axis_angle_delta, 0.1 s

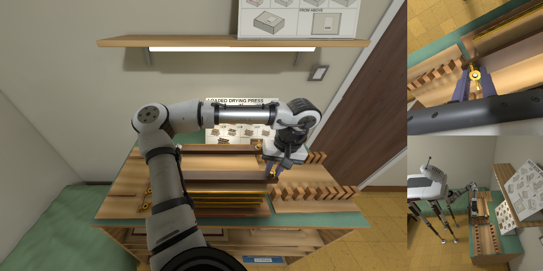R 557 -236 211, 0 0 -100, 21 98 0, 20. Base. Head 0 39. Camera 256 0 613, 78 0 -63, 0 -100 0

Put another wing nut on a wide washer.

rotation: 0.01 0.00 -1.00 5.0; gripper: 0.0
base: 0.0 0.0 0.0
